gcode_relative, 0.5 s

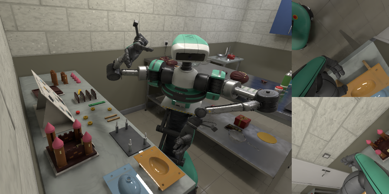R 495 -145 492, 62 78 -4, 73 -60 -33, 96, tips 15 -12 123, 21 106 124, 4 106 125, -13 107 122, -28 104 102. L 524 95 70, 83 -48 -30, 25 -16 96, 24, tips 15 -28 124, 24 -67 125, 7 -66 125, -10 -41 66, -21 -39 60. Base. Camera 1169 172 658, -83 -33 -45, -40 91 7

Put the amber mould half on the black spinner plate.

T2 G91 G1 X19.7 Y-7.7 Z-5.7 A-0.2 B0.6 C0.4 S24.2
